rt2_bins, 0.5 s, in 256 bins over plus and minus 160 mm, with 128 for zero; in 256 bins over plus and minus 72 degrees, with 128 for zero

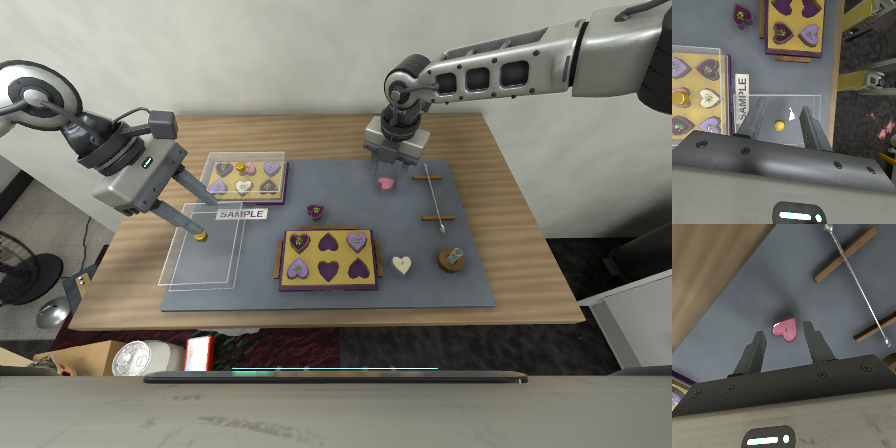R 505 -114 50, 1 -1 -100, -46 -89 0, 51. L 345 218 135, -7 -42 -91, -99 16 1, 46. Base. Head 0 58. Camera 109 0 479, 53 0 -85, 0 -100 0

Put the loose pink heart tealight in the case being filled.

0 128 129 118 128 129 130 176 128 128 128 128 128 128 148 128 128 128 128 128
